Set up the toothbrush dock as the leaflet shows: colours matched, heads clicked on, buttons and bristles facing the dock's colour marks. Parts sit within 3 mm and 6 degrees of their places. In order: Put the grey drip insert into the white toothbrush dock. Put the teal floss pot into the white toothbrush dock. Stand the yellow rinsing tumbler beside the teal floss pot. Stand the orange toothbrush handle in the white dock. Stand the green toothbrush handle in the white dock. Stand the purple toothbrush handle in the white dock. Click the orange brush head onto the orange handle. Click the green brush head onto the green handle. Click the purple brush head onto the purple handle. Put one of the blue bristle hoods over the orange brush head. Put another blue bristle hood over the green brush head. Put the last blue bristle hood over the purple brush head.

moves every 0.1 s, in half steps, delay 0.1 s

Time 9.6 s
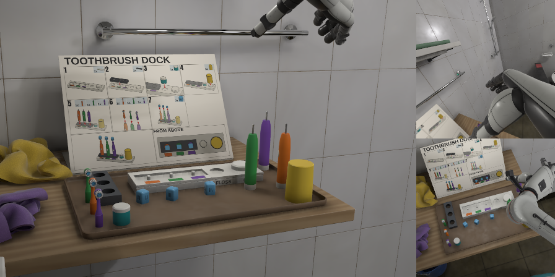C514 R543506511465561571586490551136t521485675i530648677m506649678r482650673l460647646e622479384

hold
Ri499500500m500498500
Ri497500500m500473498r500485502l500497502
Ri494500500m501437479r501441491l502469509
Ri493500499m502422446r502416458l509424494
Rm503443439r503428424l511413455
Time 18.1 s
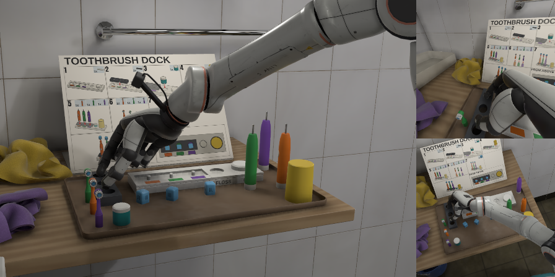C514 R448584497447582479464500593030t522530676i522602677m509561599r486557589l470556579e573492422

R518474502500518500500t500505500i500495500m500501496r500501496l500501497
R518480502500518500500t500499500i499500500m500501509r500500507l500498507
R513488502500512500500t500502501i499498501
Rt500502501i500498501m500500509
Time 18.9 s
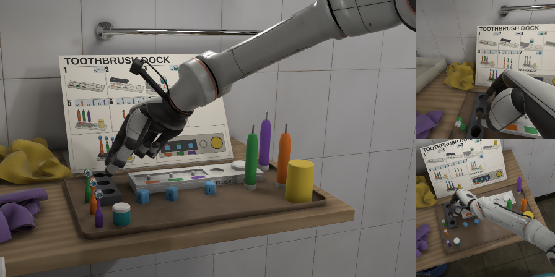C514 R451579498445582486477500597019t522538677i522594679m509562605r486557594l470555585e577490418

Rt499505500i500493500
Rt499505500i500494500
Rt499505500i500494500
Rt500505500i501493500
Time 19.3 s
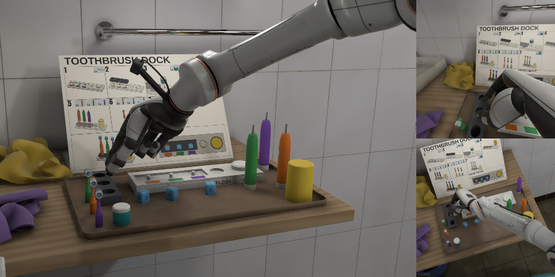C514 R452579498445582486477501597010t521543677i522588679m509562606r486557594l470555585e577490418

Rt501505500i501493500
Rt501505500i501493500
Rt500505500i501493500
Rt500505500i501493500
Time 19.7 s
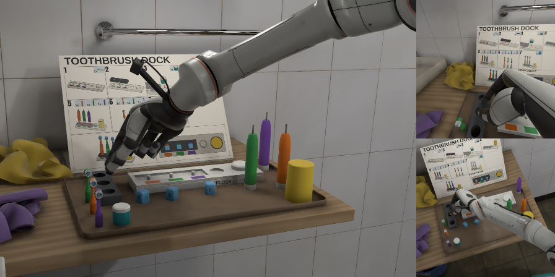C514 R452579498445582486477501597000t522550677i523579679m509562606r486557594l470555585e577491418

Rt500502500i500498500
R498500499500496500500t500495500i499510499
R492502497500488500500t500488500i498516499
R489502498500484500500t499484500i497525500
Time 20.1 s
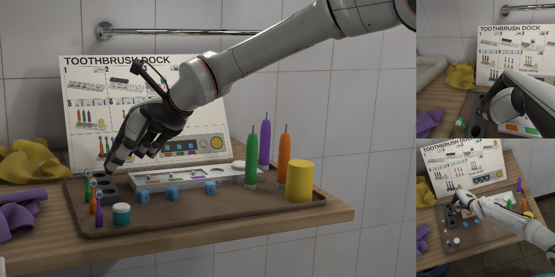C514 R451580497445582485475501597000t522550677i523579679m509562606r486557594l470555585e576491418

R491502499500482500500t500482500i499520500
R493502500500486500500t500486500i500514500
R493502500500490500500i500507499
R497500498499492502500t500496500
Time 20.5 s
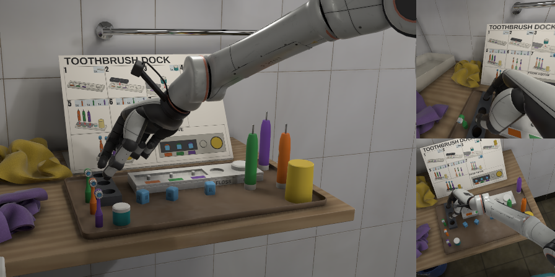C514 R448581497448583478463501593032t521529677i522604678m509562606r486557594l470555585e574492421

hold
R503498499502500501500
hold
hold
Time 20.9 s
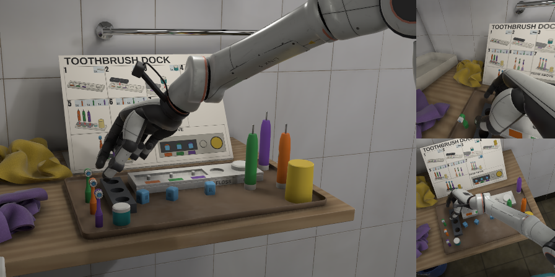C514 R448581497448582478461501592034t521528677i521605678m509562606r486557594l470555585e574492421

R507494490502500494500
R513494480506500484500t500494500i500506500
R514492476509500479500t500488500i500511500
R513494477509500475500t500488500i500511500
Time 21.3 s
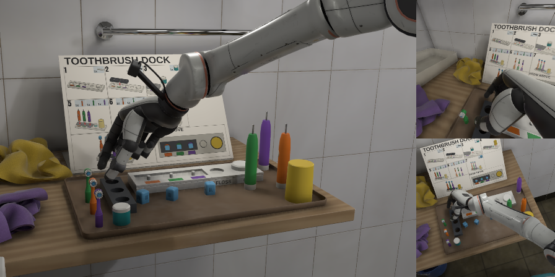C514 R450581494454586480461501592039t521525677i521608678m509562606r486557594l470555585e574491420

R513494477511500473500
R513496477512502472500
R513496477512502472500
R512496479509500475500
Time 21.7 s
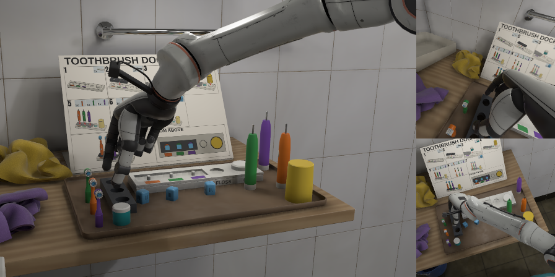C514 R453580490472595488462500593053t521515677i521617678m509562606r486557594l470555585e574491417

R512498482508500481500
R510498485504500486500
R508500491
R505500496
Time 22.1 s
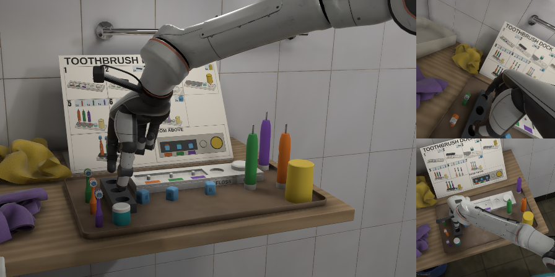C514 R456580487484598493463500593053t521515677i521617678m509562606r486557594l470555585e573491415

hold
hold
R501496498501500498500
hold
R503498499500500500500
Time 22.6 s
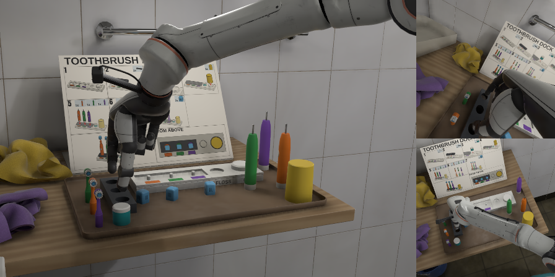C514 R456580486485599493462500593053t521515677i521617678m509562606r486557594l470555585e573491415

hold
hold
hold
R503516499
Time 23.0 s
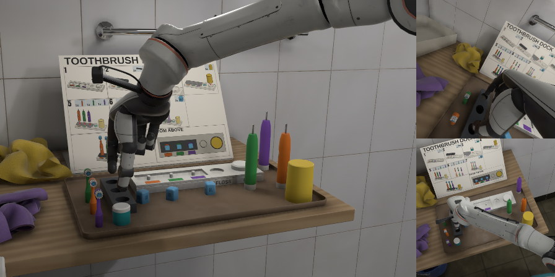C514 R456580486485599493463501593053t521515677i521617678m509562606r486557594l470555585e573491415

R504534501
R504538501
R503528499
R503514499
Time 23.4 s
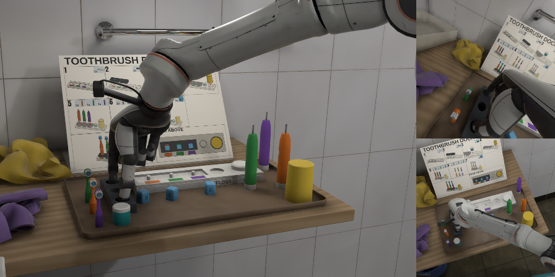C514 R457588486485599493462501593053t521515677i521617678m509562606r486557594l470555585e571492416

hold
hold
hold
Rt500506500i500497500
Rt500508500i500495500
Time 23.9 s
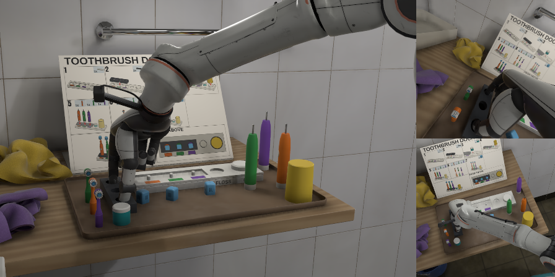C514 R457588486485599493463501593053t521515677i521617678m509562606r486557594l470555585e571492416

Ri500495500
Rt500501500i500499500
Rt500504499i500495500m500500498r500500499l500501499
Rt501509499i501490499m500499495r500500496l501500496
R500494500t501513499i501487499l501501496
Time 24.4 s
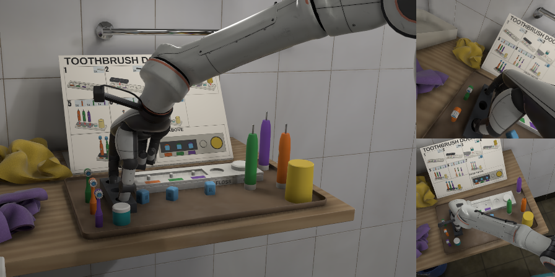C514 R457588486485599493462501593046t521520677i521614678m509562604r486557593l470556583e571492416

R502476501500496500500t501512499m500500495r500500496l501501496
R503458502500490500500t501514499i501487499m500500495r500500496l501501496
R510454507500478500500r500500496
R516462513500468500500m500500496r500501496l500501497
